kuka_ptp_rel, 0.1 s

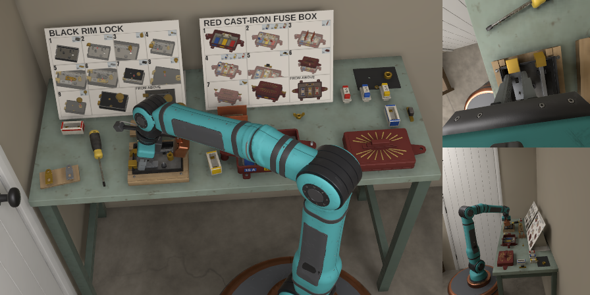R joints -73 -5 113 11 62 137, 197 557 51, -10 24 -97, 93 36 -1, 21. Camera -770 -70 1521, 58 22 -78, 31 -95 -4

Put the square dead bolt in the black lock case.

PTP_REL {A1 -0.01, A2 0.07, A3 0.20, A4 0.03, A5 -0.27, A6 -0.05}
GRIP(0.1)
